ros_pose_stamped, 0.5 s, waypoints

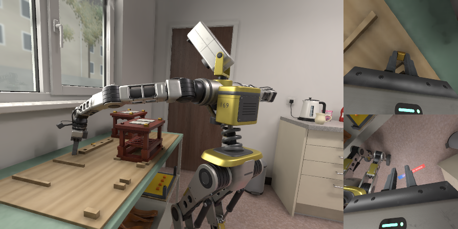R 300 -341 241, 0 1 -100, 42 -91 -1, 22. L 417 638 27, 2 17 -98, 99 -12 0, 20. Base. Camera -543 642 357, 85 -52 -13, -52 -85 5
right_pose: {position: {x: 0.2997, y: -0.3406, z: 0.2406}, orientation: {x: -0.976, y: -0.217, z: -0.001, w: 0.003}}
right_gripper: {position: 0.0218}
left_pose: {position: {x: 0.4168, y: 0.6380, z: 0.0267}, orientation: {x: -0.747, y: -0.659, z: -0.066, w: 0.058}}
left_gripper: {position: 0.0202}
base: {forward: 0.0000, left: 0.0000, turn_left: 0.000}

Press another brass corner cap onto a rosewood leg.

right_pose: {position: {x: 0.2995, y: -0.3405, z: 0.2407}, orientation: {x: -0.976, y: -0.217, z: -0.001, w: 0.003}}
left_pose: {position: {x: 0.4117, y: 0.6309, z: 0.0792}, orientation: {x: -0.756, y: -0.649, z: -0.067, w: 0.058}}
left_gripper: {position: 0.0001}
